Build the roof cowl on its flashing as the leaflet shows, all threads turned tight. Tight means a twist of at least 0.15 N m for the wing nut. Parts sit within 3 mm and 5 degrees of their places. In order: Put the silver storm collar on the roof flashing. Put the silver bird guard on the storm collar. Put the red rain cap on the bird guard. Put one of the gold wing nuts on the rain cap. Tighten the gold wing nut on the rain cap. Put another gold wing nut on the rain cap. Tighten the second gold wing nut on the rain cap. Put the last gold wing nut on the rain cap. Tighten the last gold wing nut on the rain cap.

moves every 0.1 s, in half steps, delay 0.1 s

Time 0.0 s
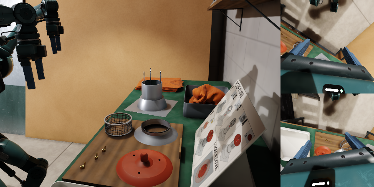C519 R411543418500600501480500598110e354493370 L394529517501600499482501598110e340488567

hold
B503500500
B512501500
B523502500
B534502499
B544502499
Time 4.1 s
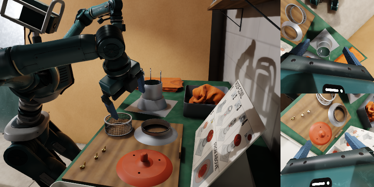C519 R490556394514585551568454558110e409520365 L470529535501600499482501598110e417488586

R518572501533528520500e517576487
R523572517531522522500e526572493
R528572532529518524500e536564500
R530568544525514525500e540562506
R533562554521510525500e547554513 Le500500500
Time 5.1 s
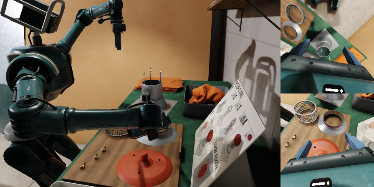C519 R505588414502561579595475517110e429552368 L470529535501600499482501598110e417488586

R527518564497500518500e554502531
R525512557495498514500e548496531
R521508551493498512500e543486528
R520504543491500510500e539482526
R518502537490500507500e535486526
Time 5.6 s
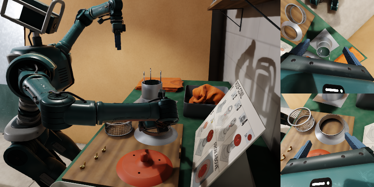C519 R513592433490562577598492519110e444551376 L470530535501600499482501598110e417488586

R514500531490500507500e529488524
R513500525492500506500e523482519
R511500517494500504500
R509498513494500502500
R506498508
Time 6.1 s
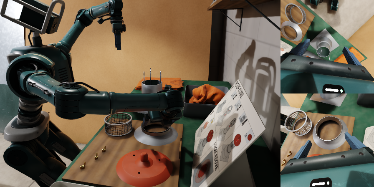C519 R517592440486568572598499520110e452547382 L470529535501600499482501598110e417488586

R504498504498500500500
hold
R500500500
hold
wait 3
L502506494500496502500
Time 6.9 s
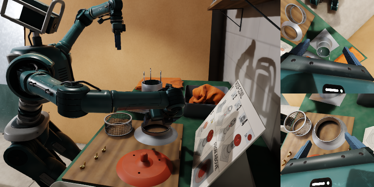C519 R517592441486569571598500520110e453547383 L470529535501600499482501598110e417488586

L507514488500490504500
L513526477497482510500
L520538467495474514500
L528552455493464516500
L533560446491458520500e548518459
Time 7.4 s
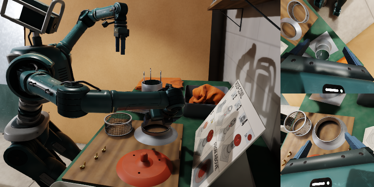C519 R517592440486569571598500520110e453547383 L473536529492600496466501594110e422489582

L535564440489454521500
L537568436487452519500
L537568436485452517500
L539568436483452517500
L539566436481452515500
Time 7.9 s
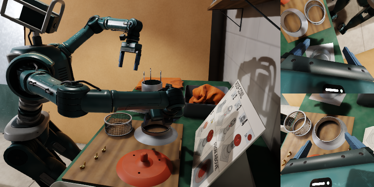C519 R517592441486569571598500520110e453546383 L484555512479595478428500569110e436498571

L542566434479452513497e533544482
L544564434477452511500e529544486
L546564434475452509500e527548489
L545566436476452507500
L547566436476452505500
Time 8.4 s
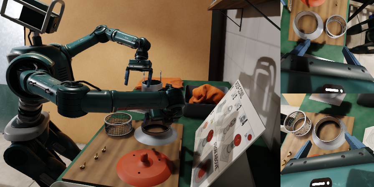C519 R517592441486569571598500520110e453546383 L496573494484585450405500530107e446512566

L547562436476452501500
L545558440476454499500
L539548452478462499500
L532540464482470497500
L523526475488478497500
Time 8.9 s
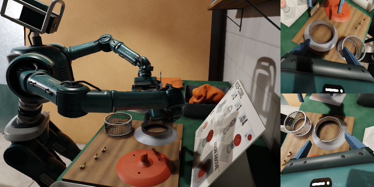C519 R517592440486569571598500520110e453547383 L508589479507572431401499489107e451525563

L513514485494486498500
L506506492
hold
hold
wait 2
R500508502 L502506498
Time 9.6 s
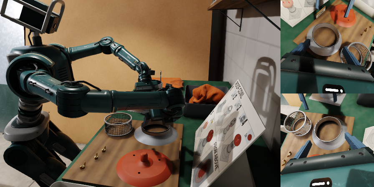C519 R517592440486569571598500520110e453547383 L510592476514569429402500481107e452528562

R500516506500502500497 L504518494
R501530510 L507534490
R501542510500500502500 L509544488498500500500
R501542512 L509542486
R499536512e508506508 L509538488
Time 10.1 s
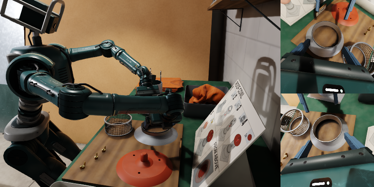C519 R518598442486569571598500519107e454549384 L512599474514569429402500481107e453534560

R497532510 L505534490
R500530508 L503532490
R500526508 L502526492
R500518506 L500518494
L500510496
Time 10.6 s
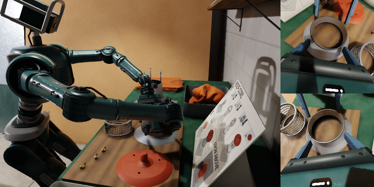C519 R518607445486569571598501519107e455552386 L513608471514569429402500481107e454542556

hold
R500500500
R500500500500500500495 L500500500500500500495
hold
hold
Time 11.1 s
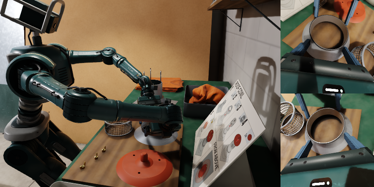C519 R517608445486569571598501519106e455552387 L513609470514569429402500481107e454543555

hold
R500500502500500500490 L500500500500500500490
R498500504 L500500496
R497500514500500500490 L501498486500500500490
R495500522502500500486 L503498482500500500490
